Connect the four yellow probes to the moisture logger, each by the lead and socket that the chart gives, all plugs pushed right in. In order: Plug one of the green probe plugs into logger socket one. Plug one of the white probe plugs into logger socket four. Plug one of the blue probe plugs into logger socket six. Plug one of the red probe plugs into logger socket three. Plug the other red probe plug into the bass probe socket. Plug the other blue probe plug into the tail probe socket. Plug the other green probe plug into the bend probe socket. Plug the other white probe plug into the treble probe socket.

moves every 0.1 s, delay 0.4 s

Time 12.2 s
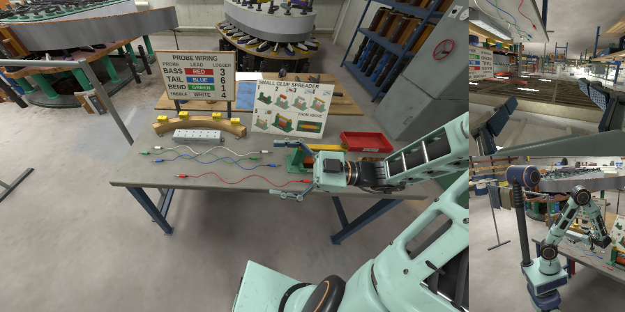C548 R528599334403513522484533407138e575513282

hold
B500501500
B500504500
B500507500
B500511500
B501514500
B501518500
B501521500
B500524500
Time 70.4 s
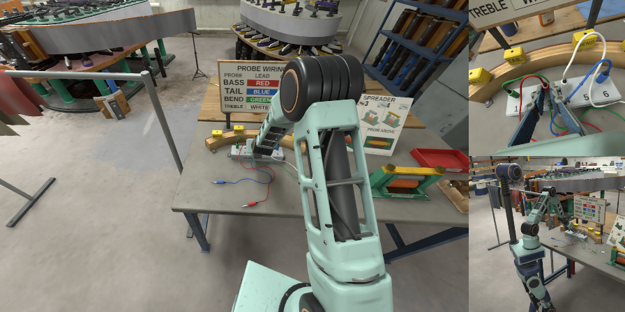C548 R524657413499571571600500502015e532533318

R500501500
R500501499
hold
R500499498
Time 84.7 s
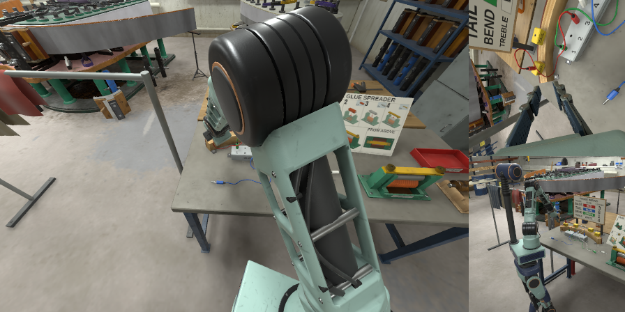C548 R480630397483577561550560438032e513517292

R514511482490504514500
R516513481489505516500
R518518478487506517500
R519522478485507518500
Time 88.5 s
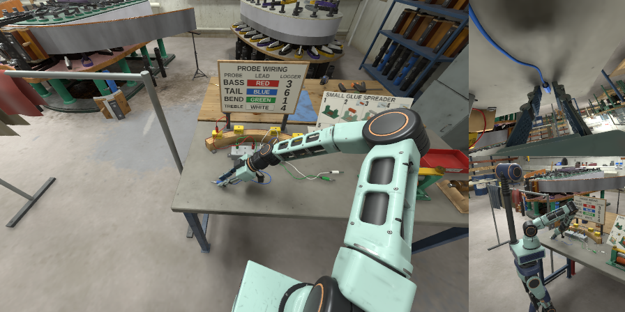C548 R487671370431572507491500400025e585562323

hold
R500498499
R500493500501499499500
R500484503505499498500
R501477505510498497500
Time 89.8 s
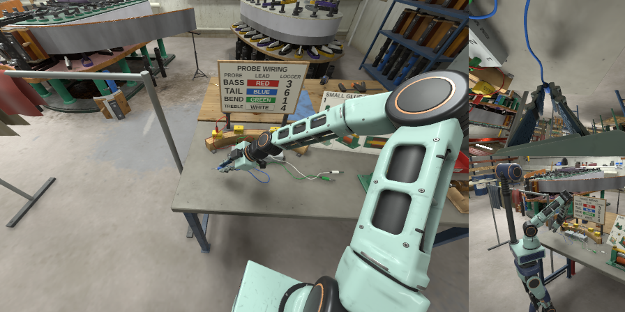C548 R488650376442576529501536407015e579540314

R509468538515493477500
R510471540514494476500
R511475543513494475500e445497493
R511479544511494475500
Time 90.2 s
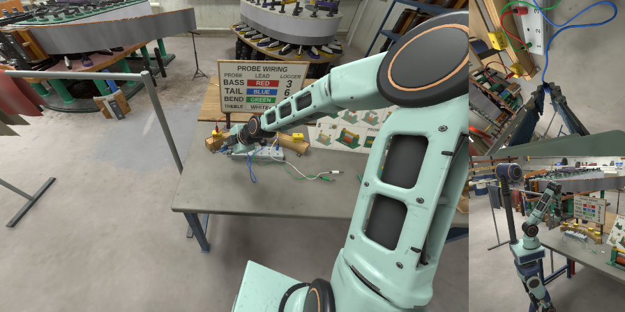C548 R491634389459579547523558422015e559521304

R512485545509495474500
R512489546507495473500
R511496545505495472500
R511503544503495472500
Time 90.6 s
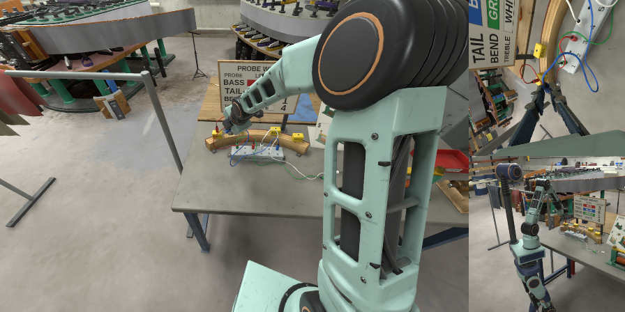C548 R495622407481578559552559438015e536515299

R510512539501496473500
R509520534499497474500
R508527526498498478500
R506531519498498483500
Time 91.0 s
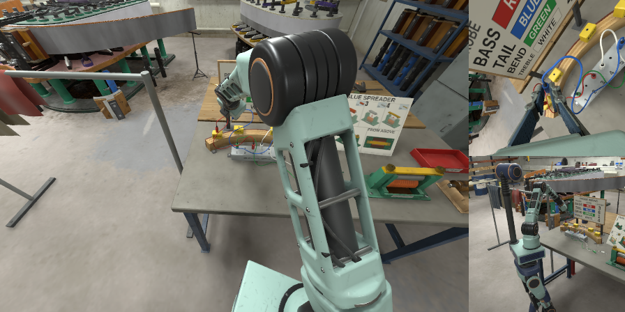C548 R499618426507575565577538448015e519523305

R504528511499499490500
R503522505499499495500
R501515501
R501509500500500500500
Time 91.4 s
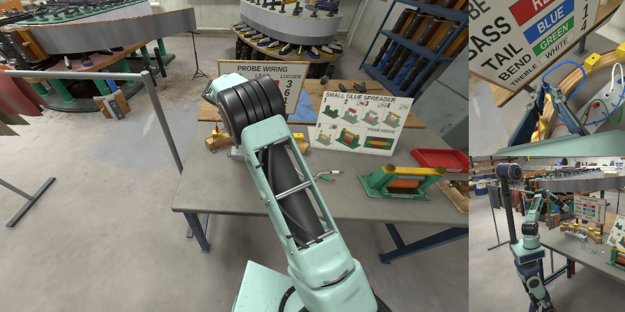C548 R502626440530571564587508451015e508542316

hold
hold
hold
hold
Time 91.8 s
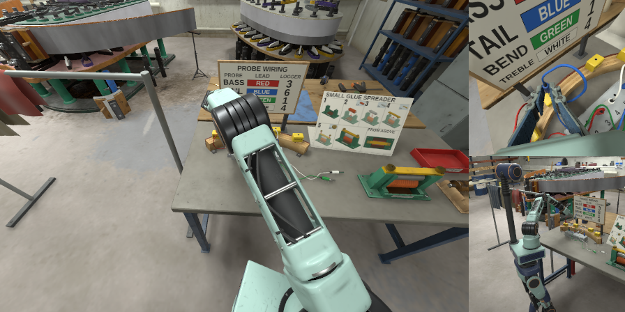C548 R503635442534569564588501452015e504551320

hold
R500502500
R500504500
R500506500
R500507500
R500508500
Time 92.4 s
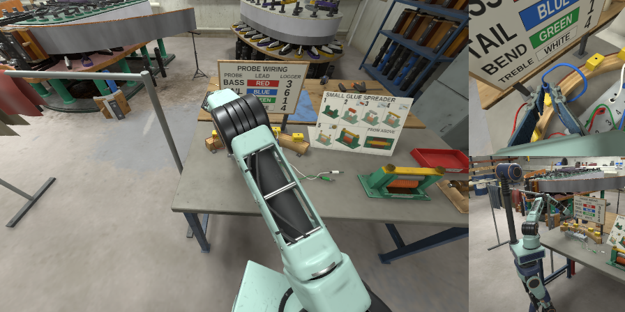C548 R503635442534569564588502452015e504552321

R500507500
R500505500
R500503500
hold
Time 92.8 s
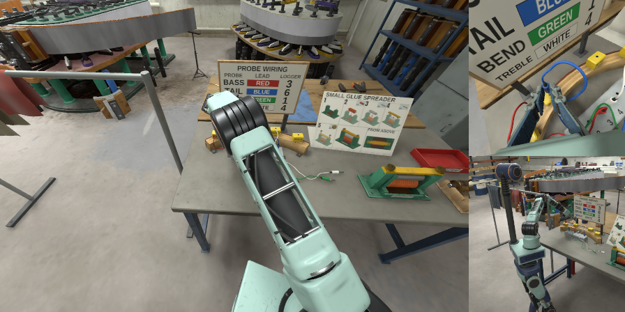C548 R503638442534569564588501452015e503553321

hold
hold
R500505500
R500509499
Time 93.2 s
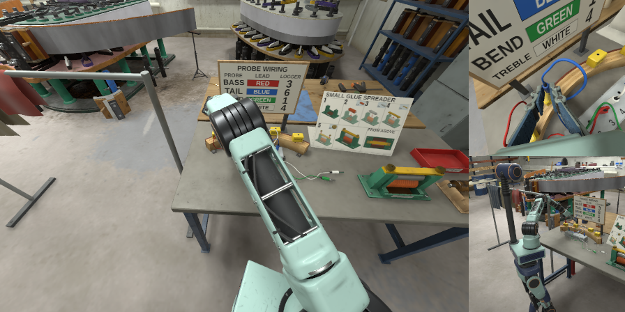C548 R503640442534569564588501452015e503554321

R500512499499500500500
R499516499498500501500
R500519499
R499520498498500501500
R499522498497500501500
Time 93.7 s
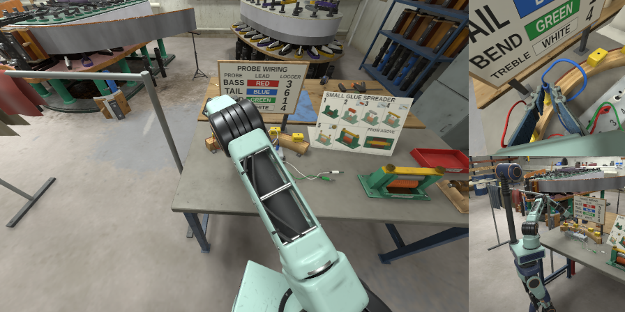C548 R503641442534569564588502452015e502555322

R499519498
R500512498
R500508499498500501500
R500503500499500500500
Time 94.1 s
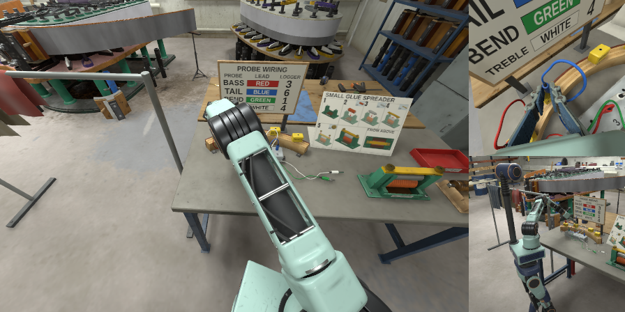C548 R503646442534569564588502452015e502558323

R501498500500500499500
R501497500
hold
hold
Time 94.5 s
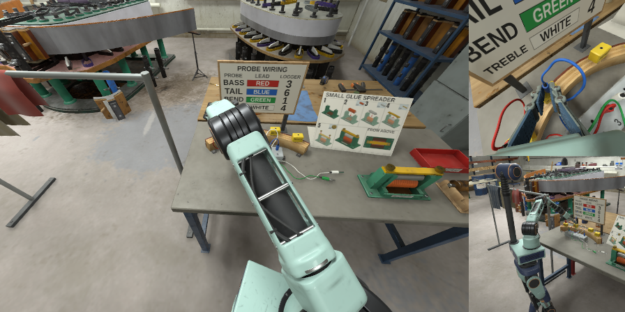C548 R503646442533569564588502452015e502558323

R500499500501500500517
R500501500
R499501499
hold
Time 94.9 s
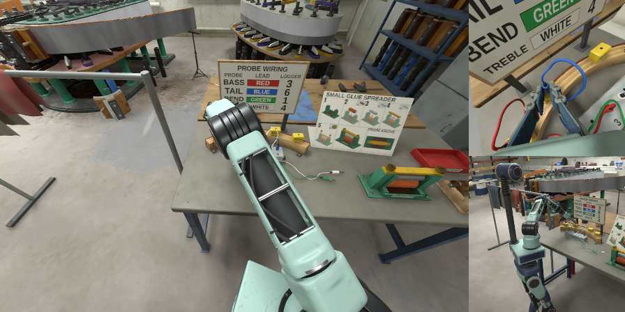C548 R503646442534569564588502452015e502557322

R498499498
R498497497
R497493493499500499500
R495489489499500498500
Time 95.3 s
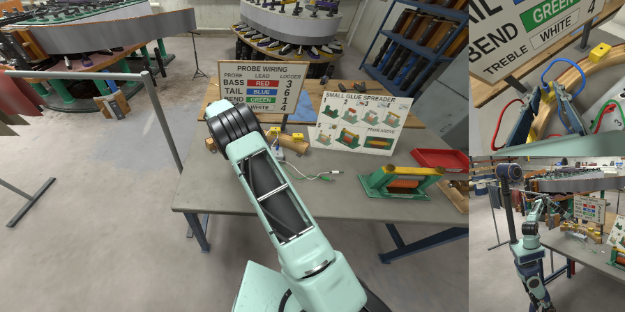C548 R503646442533569565588502452032e501558322

R494483484496498495500
R495478479492496492500
R499474471488493488500
R504471465485491485500
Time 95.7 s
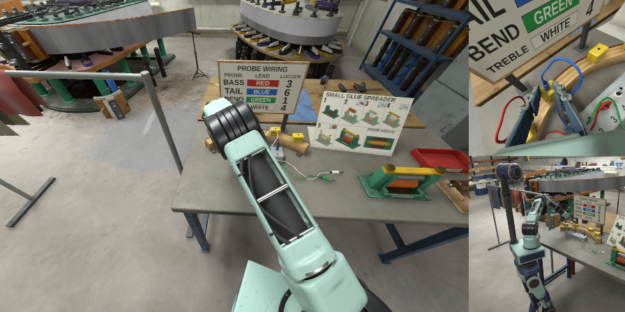C548 R502644440534569564588501452032e501556321

R513474462482490484500
R523479462480489484500
R534486463479489484500
R539492465479488485500
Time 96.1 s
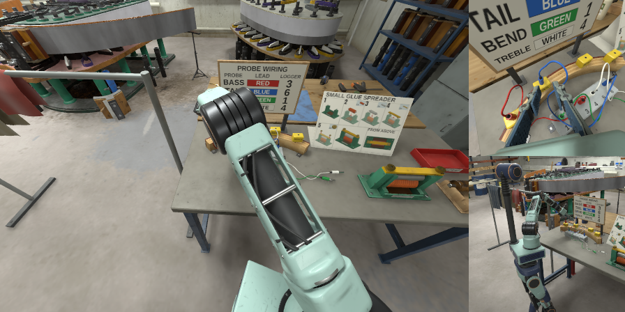C548 R501633429539571558591482462032e501546315

R543499468479488487500e525482496
R546504471479488488500
R549508474478487488500
R547510476479488490500
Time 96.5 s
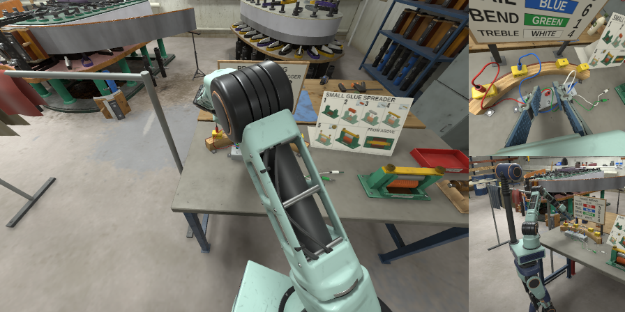C548 R512625413548575545587453487032e507534309

R549513477479487490500
R548514479479487491500
R548517480478487491500
R547519482478487492500
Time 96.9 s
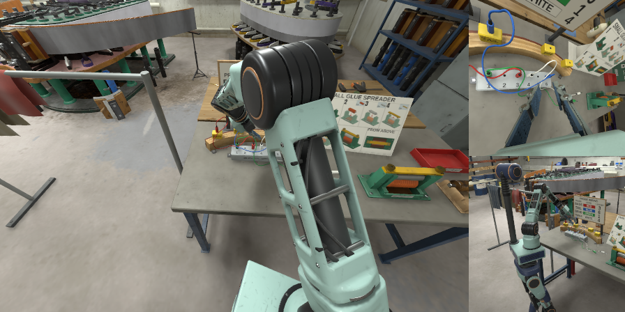C548 R532627400554578532576439521032e517527307

R547521483478487493500
R546522484477487494500
R544525485477487494500
R543527486477487495500
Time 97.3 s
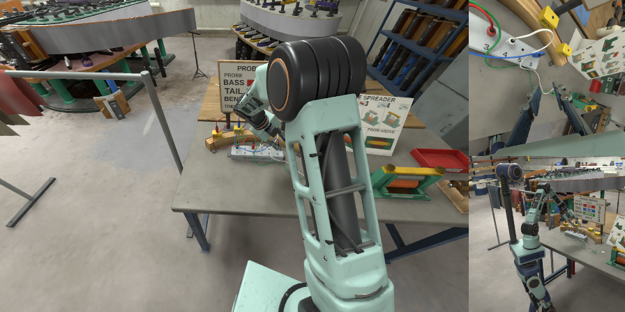C548 R553634392560578519559441555032e525526310

R541530487477488496500
R539532488476488497500
R533531491479489498500
R526528493482491499500
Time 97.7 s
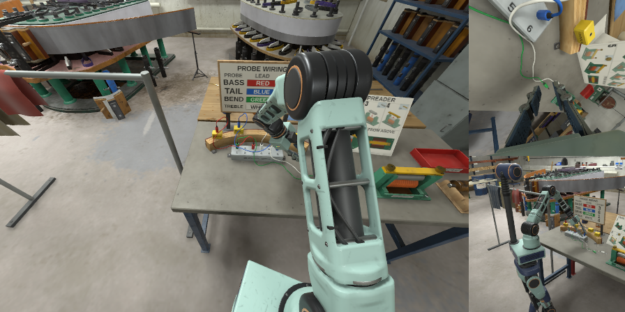C548 R574645385565576505540460582032e533531316

R515520496488494500500
R508513498493497500500
R503506499497498500500
R501502499499499500500
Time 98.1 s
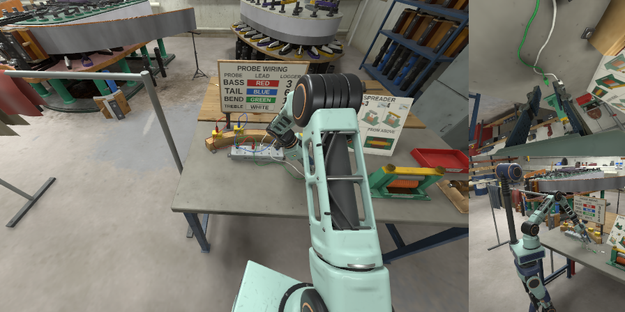C548 R590658380568573491524490597032e541542325

R500500500
hold
hold
hold
